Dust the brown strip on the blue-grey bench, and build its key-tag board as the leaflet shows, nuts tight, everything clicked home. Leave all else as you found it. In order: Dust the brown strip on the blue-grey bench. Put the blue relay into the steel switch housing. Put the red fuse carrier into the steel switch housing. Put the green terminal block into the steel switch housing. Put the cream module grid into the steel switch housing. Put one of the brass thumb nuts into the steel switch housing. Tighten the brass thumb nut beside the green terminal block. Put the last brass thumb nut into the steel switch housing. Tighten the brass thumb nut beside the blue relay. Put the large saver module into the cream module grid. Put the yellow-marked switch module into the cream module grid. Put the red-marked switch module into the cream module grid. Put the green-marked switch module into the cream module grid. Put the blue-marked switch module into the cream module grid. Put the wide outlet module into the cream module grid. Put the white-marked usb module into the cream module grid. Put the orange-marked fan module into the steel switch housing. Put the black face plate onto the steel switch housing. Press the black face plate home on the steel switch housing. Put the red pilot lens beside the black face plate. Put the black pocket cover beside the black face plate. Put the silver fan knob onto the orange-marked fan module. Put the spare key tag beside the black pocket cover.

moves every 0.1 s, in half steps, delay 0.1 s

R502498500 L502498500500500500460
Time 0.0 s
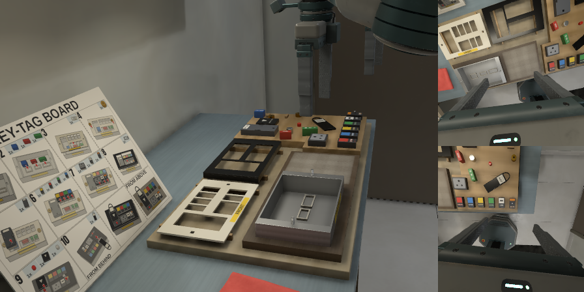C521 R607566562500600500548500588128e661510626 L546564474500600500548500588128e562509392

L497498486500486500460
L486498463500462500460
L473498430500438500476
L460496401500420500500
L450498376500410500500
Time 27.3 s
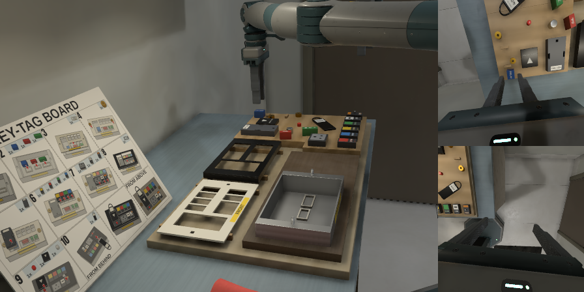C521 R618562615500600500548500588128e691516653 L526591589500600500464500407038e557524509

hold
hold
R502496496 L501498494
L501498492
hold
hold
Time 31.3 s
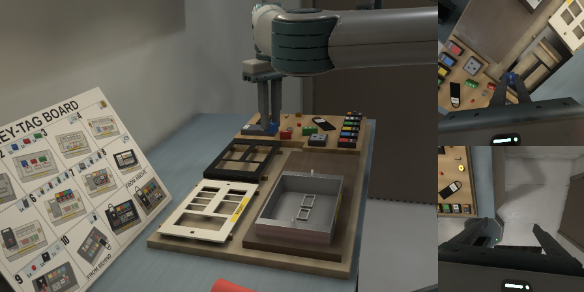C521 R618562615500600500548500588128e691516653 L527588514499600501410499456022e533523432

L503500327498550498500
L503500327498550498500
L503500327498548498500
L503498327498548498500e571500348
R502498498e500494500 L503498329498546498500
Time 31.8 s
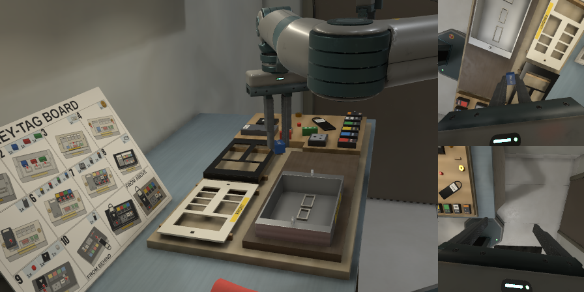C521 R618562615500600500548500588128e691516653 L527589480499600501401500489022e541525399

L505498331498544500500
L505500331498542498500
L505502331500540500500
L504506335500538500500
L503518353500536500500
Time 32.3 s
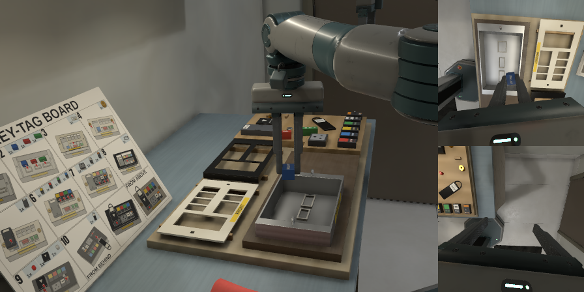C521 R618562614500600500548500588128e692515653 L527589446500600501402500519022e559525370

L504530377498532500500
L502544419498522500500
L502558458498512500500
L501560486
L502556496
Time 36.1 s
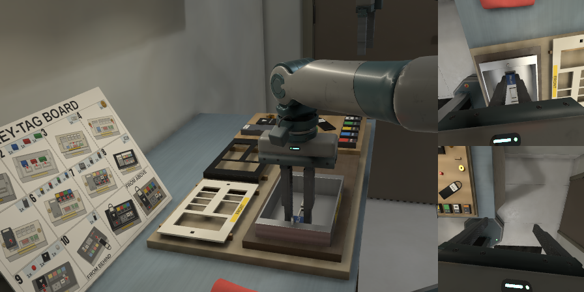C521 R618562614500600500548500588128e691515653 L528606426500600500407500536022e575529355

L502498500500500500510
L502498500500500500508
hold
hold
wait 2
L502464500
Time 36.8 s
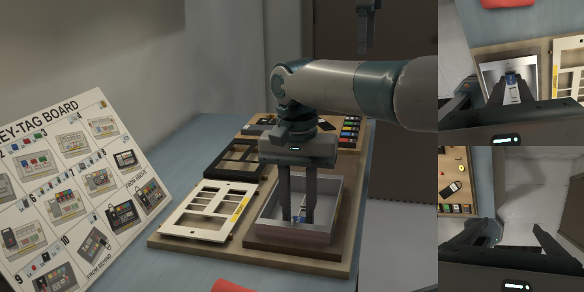C521 R618562614500600500548500588128e691515653 L528606426500600500407500536030e575529355

L503430508500502500500
L506408538500512500500
Re498502500 L510410577500522500500e446482544
L514434619500534500500
L517458647498540500497
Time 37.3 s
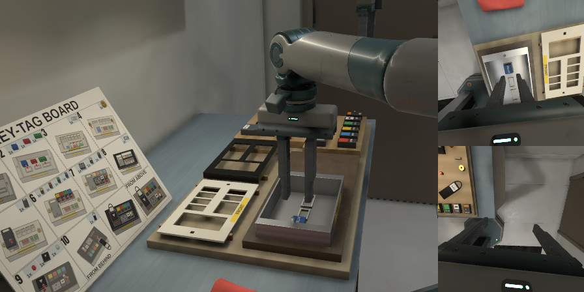C521 R618562614500600500548500588128e691515653 L529593433500600500410500543030e572527357

L518478663498546500500
L521490671500550500500
L521494671502552500500e399494639
L521498671502554500500e406494648
L521498671502556500500e415492657
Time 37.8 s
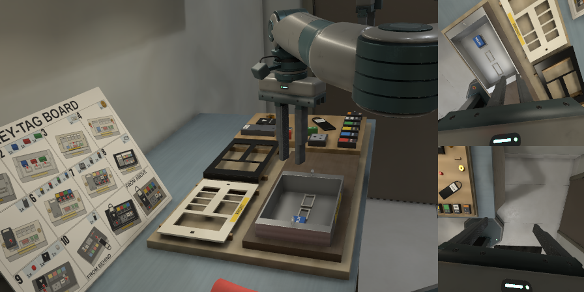C521 R618562615500600500548500588128e691515653 L532589466500600499428500570027e551525380

L521498673502558500500e424496666
L521498673502558500500e436496665
L521498673502556500500
L521498671502554500500
L521498669502554500500
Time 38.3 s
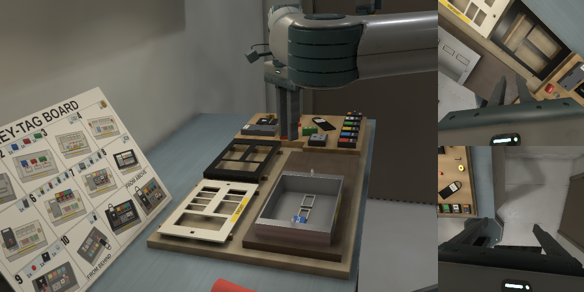C521 R618562615500600500548500588128e691515653 L535589501500600500461501592027e536524412

L518502661502550502500
L517504649502548502500
L514508621502542502500
L511510591502538502500
L507508552
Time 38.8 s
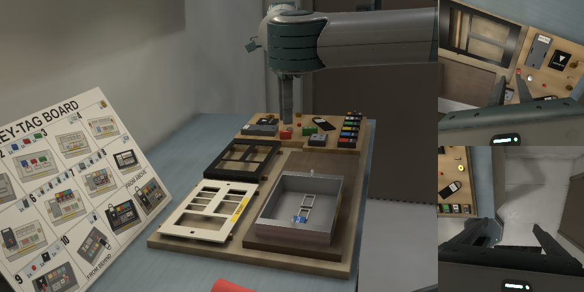C521 R618562615500600500548500588128e691515653 L539590531500600499494501600027e532525445

L502504524502514502500
hold
hold
L502500498500500500500
hold
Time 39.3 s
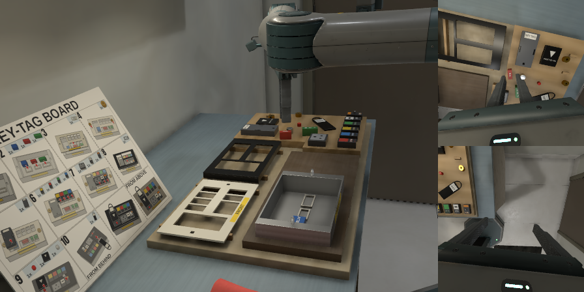C521 R618562615500600500548500588128e691515653 L539591536500600500503500600027e533525451

L502512496500504500500
L499532492500514498500
L499552490500518498500
L499558492
L500548496
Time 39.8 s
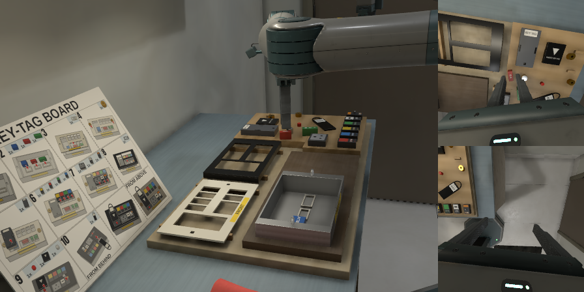C521 R618562615500600500548500588128e692515653 L539596536501600500509500600027e533528451

L500528498
hold
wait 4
L502500496
hold
L500500496
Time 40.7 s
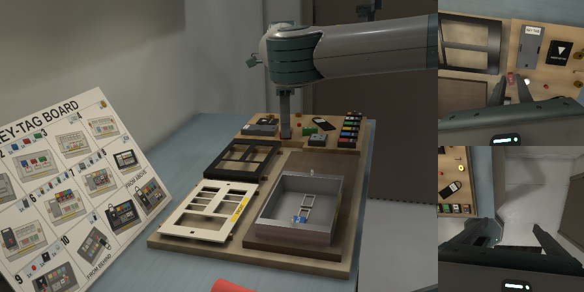C521 R618562615500600500548500588128e692515653 L539601535501600500511500599027e533532451

L500498496
Le500496500
hold
hold
L502498498500500500472
hold
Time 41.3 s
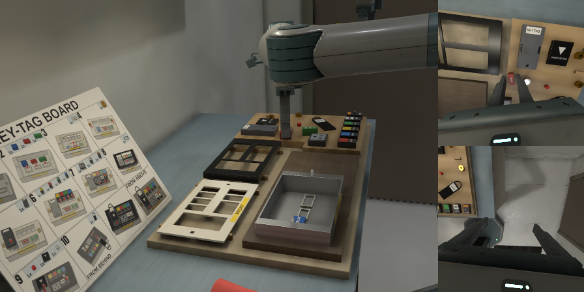C521 R618562615500600500548500588128e692515653 L539601535501600500511500599027e533531450

hold
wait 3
L500482498
L499462494500498500500
L499442472502486500500
L498434440500474500500
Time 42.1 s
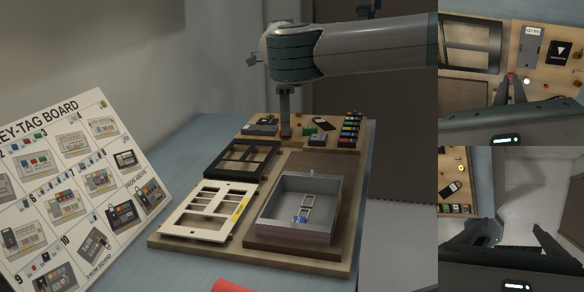C521 R618562615500600500548500588128e692515653 L539599535501600500511500599012e533530450

L496442396500460500500
L492456362500450500500
L490476340500442500500
L491488330500438498500e522494339
L491496326498436498500e534494334
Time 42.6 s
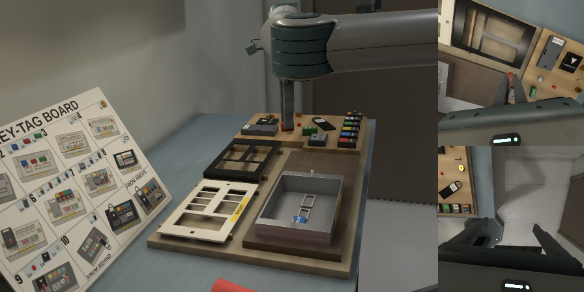C521 R618562615500600500548500588128e692515653 L538589516500600501484499599012e533525430

L491498326498432498500
L491500326498432498500
L491498326498430498500
L491498326500432500500
L491500326500434500500
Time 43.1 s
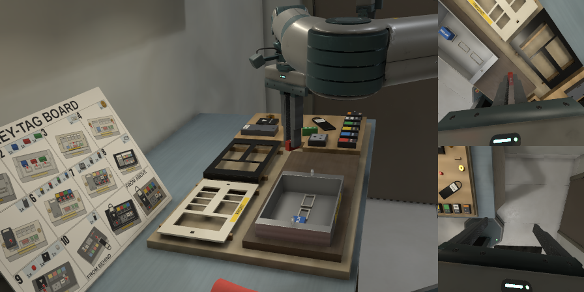C521 R618562615500600500548500588128e692515653 L535589481500600501441500581012e542525396

L491502328498438500500
L492508334498442500500
L494520356498446500500
L496534384498454500500
L499548426498468500500
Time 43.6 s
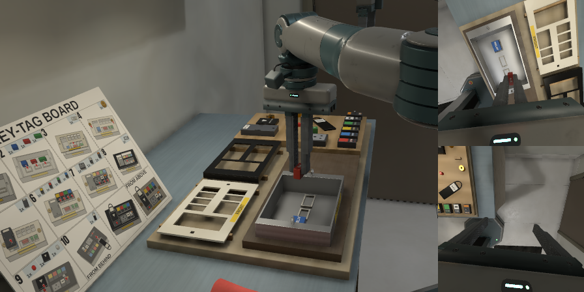C521 R618562614500600500548500588128e691515653 L533590448500600501413500549012e562526367

L500558462
L501560488500494500500
L500554498
L502534500e496502502
L502518500
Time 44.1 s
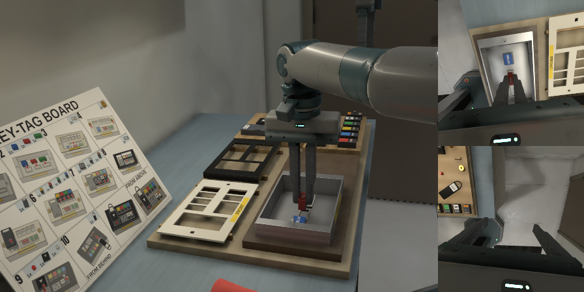C521 R618562615500600500548500588128e691515653 L532601438500600500407500536012e568529361

hold
hold
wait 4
L502496502
hold
hold
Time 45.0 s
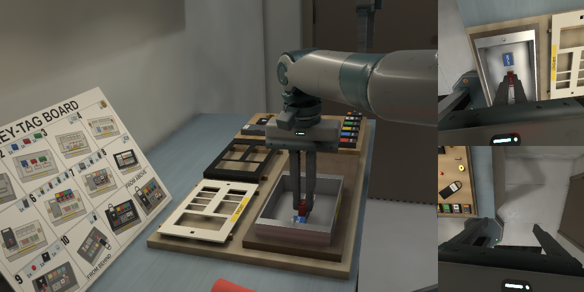C521 R618562614500600500548500588128e691515653 L532603438500600501407500536012e568529361

L502500504
hold
L504504504
L504508502
hold
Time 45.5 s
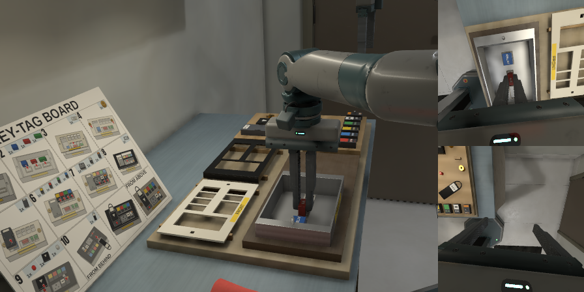C521 R618562615500600500548500588128e691515653 L533604439500600501407500536012e567529361

L502504500
hold
hold
L502512500
L502520500
L502520500
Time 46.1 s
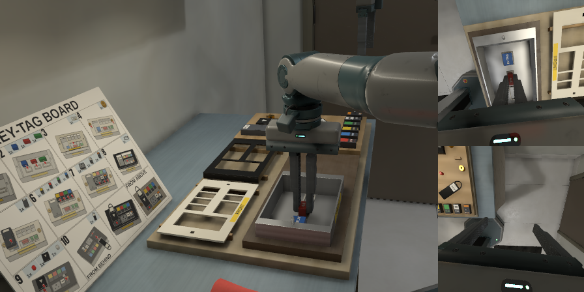C521 R618562614500600500548500588128e691515653 L533605439500600500407500536012e567529361

L502516500
L502506500
L502498500
hold
L502496502
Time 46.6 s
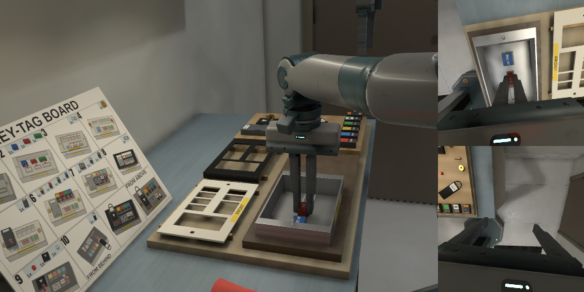C521 R618562615500600500548500588128e691515653 L533605439500600500407500536012e567529361

hold
hold
hold
L502496502498500502510
L502496502498500502508
L502498500
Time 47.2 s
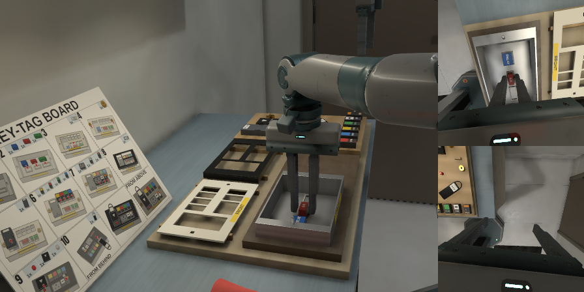C521 R618562614500600500548500588128e691515653 L533605439500600500407500536022e567529362

L502498498500500500500
hold
hold
hold
hold
L502464500
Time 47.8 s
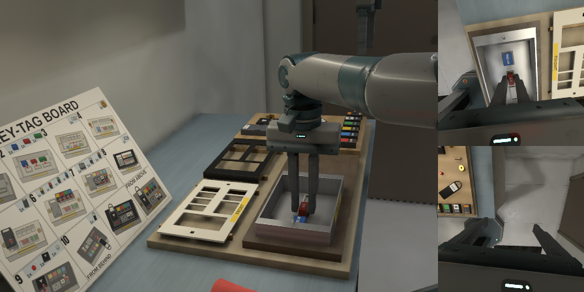C521 R618562615500600500548500588128e691515653 L533605439500600500407500536020e567529362

L503432506500502500500
L509410533500514500500
L519414568500526500500
Re498502500 L527436610500538500500e424480580
L532458638500546500509
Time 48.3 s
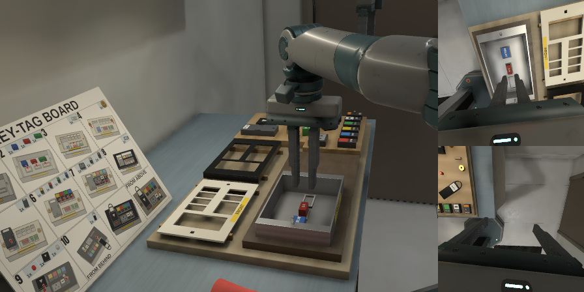C521 R618562614500600500548500588128e691515653 L534592445500600500410500544020e565527364

L537478651500552500500
L540488657500556500500
L542496659500560500500
L542498659500562500500e417496659
L540498659500564500500e428496664
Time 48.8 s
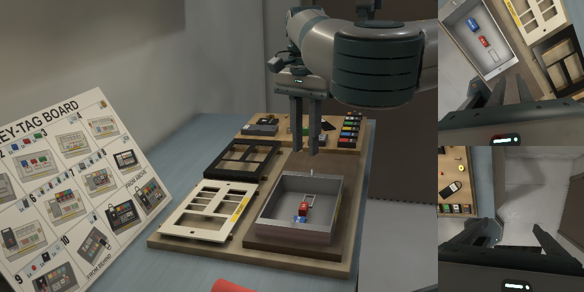C521 R618562615500600500548500588128e691515653 L541589475500600500432500574029e546525388

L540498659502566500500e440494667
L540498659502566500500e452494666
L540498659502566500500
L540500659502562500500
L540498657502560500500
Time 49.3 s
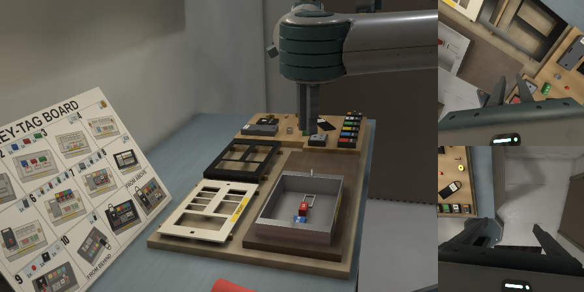C521 R618563615500600500548500588128e691516653 L549589508500600499472501596029e534524421

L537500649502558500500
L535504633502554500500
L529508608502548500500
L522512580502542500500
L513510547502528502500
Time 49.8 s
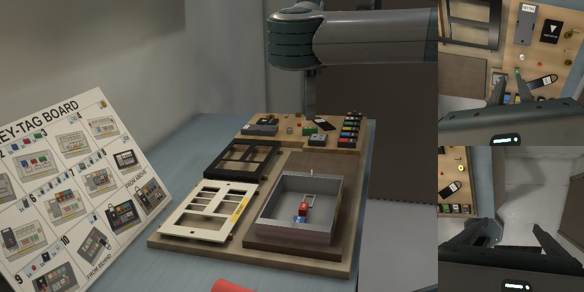C521 R618562615500600500548500588128e691516653 L556590536500600499510501599029e533524452

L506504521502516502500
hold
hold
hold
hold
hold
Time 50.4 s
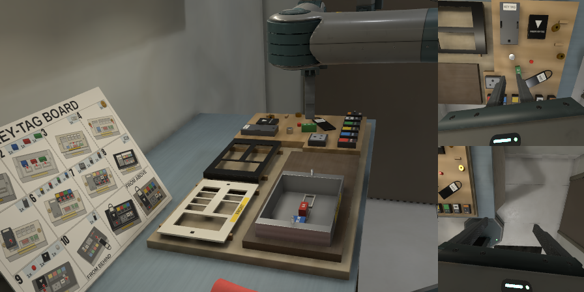C521 R618562615500600500548500588128e691516653 L557591540500600500520500598029e534525458

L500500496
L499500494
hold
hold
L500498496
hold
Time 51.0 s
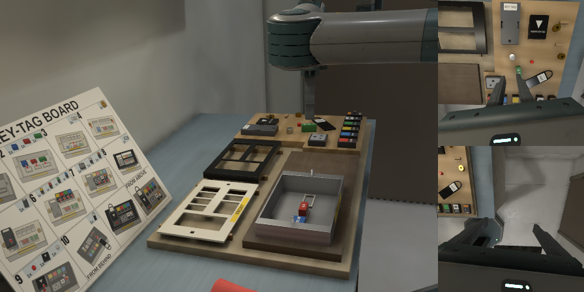C521 R618562615500600500548500588128e691516653 L557591540500600500520500598029e534526458

hold
L503498512500496500500
L505498526500490498500
L508498535500488498500
L507498533500486498500
L504498524500490500500
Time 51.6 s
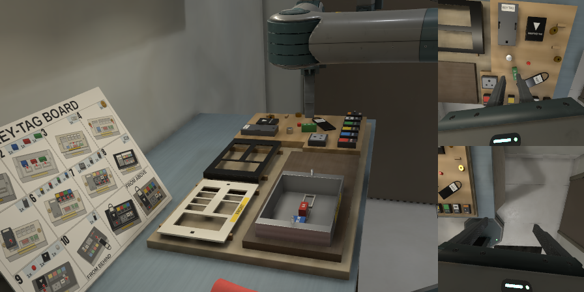C521 R618562615500600500548500588128e691516653 L557591544501600500515500599029e534526461

hold
hold
hold
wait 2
L502522498502504500500
L504544500502508502500
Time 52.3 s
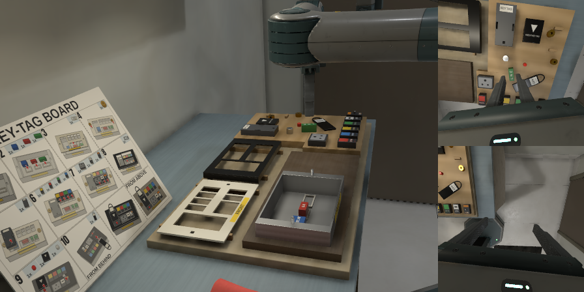C521 R618562615500600500548500588128e691516653 L557591546501600500512500599029e535526464

L504560498
L502556498500506500500
L502538498
hold
hold
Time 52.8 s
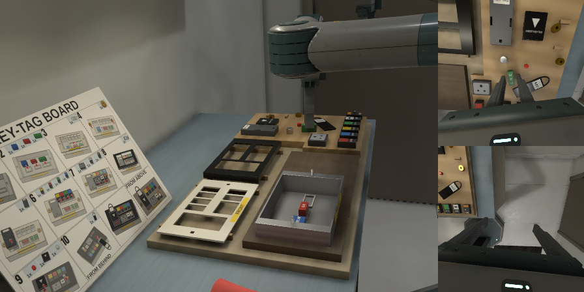C521 R618562615500600500548500588128e691516653 L558600547500600500516500599029e535531464

hold
L500498498
hold
L500498498502500500470
hold
hold
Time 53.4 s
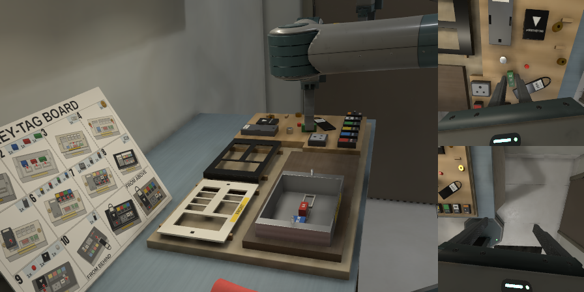C521 R618562615500600500548500588128e691516653 L558601547501600500516500599015e535532464

hold
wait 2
L500480498
L500464496500496502500
L499448488500474502500
L498444476498446500500
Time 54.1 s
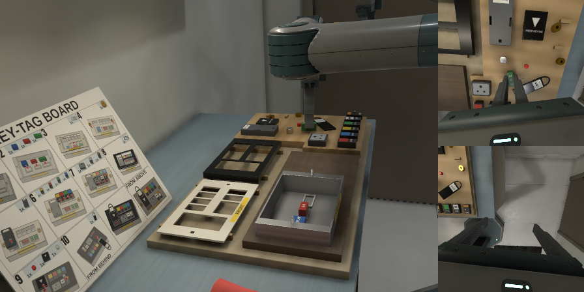C521 R618562615500600500548500588128e691516653 L558599547500600501516499599014e535531464

L493450452500420500500
L487456433500406500500
L483468413500396500500
L480476401500388498500e491480408
L480484397500378498500
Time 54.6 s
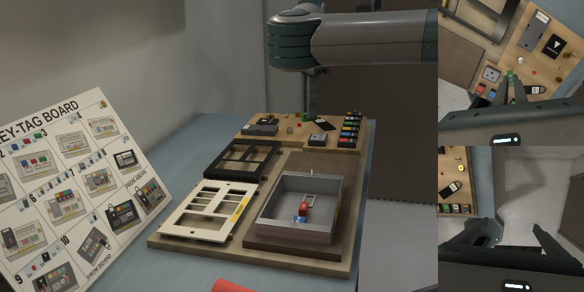C521 R618562615500600500548500588128e691516653 L556590538499600501466499594014e533526455

L480490396500372498500
L481496393500366500500
L479498394498362500500
L479498394498358500500
L479498394500356498500e516494394
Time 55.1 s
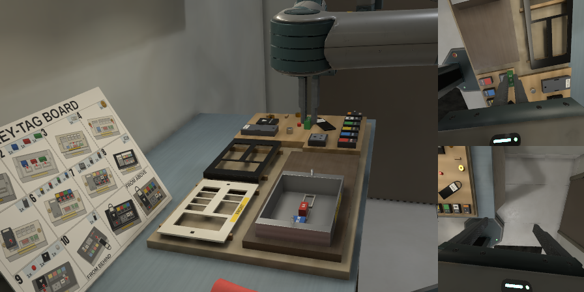C521 R618562615500600500548500588128e691516653 L551588517499600501405499532014e532524434

L479498394500354500500
L479498394500354500500
L481498393500354500500
L480498396498354500500
L480498396498354500500e534500400
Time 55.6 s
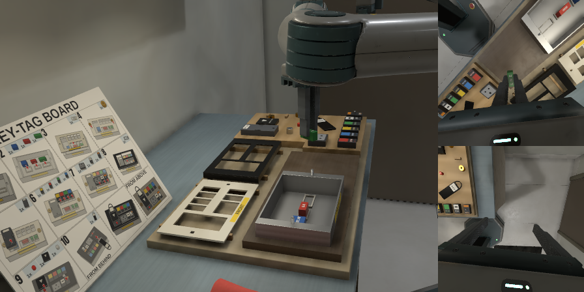C521 R618562615500600500548500588128e691517653 L547588496500600500423500437014e537523411

L480498396498356500500e540496398
L482498395500360500500
L481502393500364500500
L482502395500370500500
L480504396498376500500
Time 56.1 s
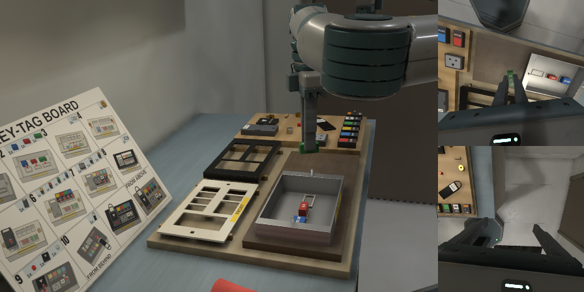C521 R618562615500600500548500588128e691516653 L543588475500600500511500401014e545523390

L482508401498384500500
L483512409500392500500e555504426
L487518425500400500500
L490528441500412500500
L494544462498438500500
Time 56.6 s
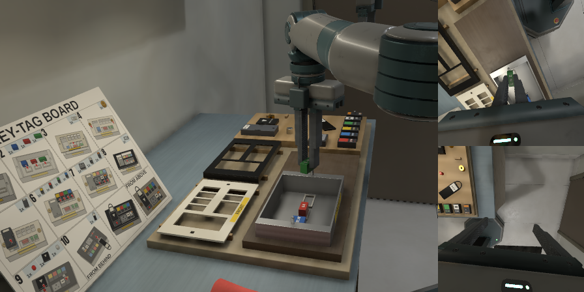C521 R618562615500600500548500588128e691516653 L539590456500600500580500440014e557525373

L498558482
L499562494
L502556498
L502536500
hold
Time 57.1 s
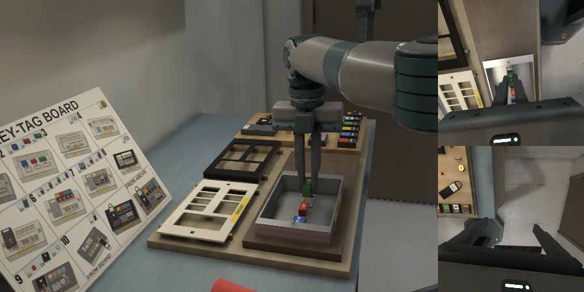C521 R618562615500600500548500588128e691516653 L537601451501600499593499464014e559528370

hold
hold
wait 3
L502498502
hold
hold
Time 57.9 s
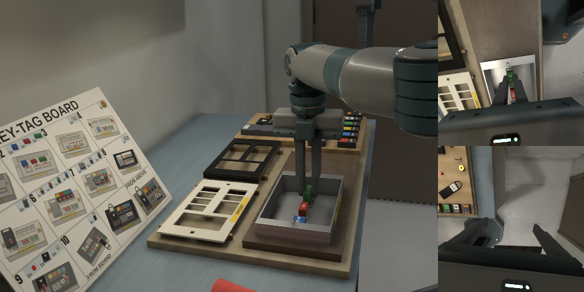C521 R618562615500600500548500588128e691516653 L538603451500600499593499464014e559529370

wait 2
L502500500502500500500
L502502500
L502506500
L502508500
L502508500
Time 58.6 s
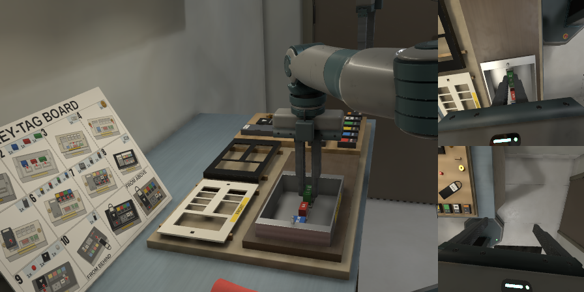C521 R618562615500600500548500588128e691516653 L538604451501600500593499464014e559529370

hold
hold
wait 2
L502508500
L502518500
L502520498
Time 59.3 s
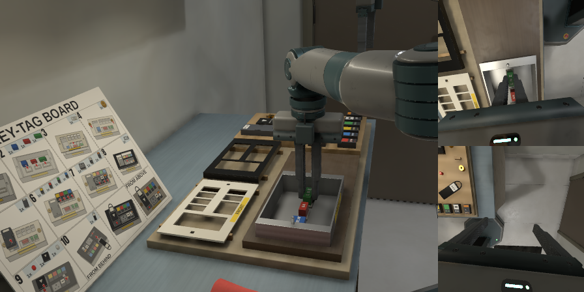C521 R618562615500600500548500588128e691516653 L538605451501600500593500464014e559530370

L502518498
L502508498
L502500500502500500500
L502498500
hold
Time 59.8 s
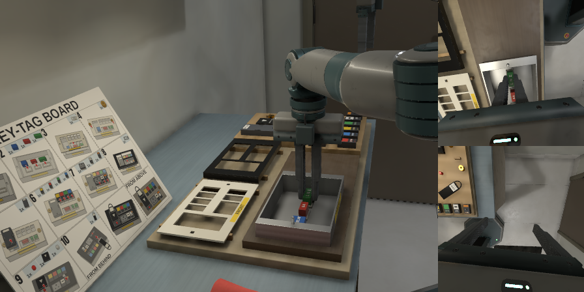C521 R618562615500600500548500588128e691516653 L538605451500600500593500464014e559530370

hold
hold
hold
L502498500502500500510
L502498500502500500508
hold
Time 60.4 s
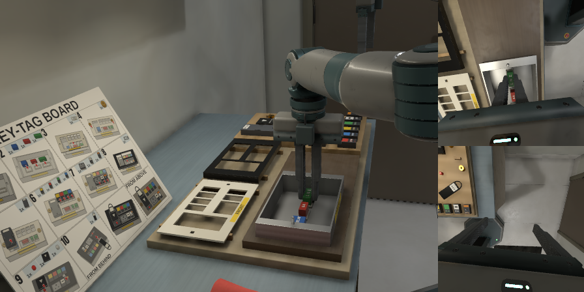C521 R618562615500600500548500588128e691516653 L538605451500600500593500464023e559530370

hold
hold
hold
L502464498
L498434498
Re498502500 L472412499e493470509
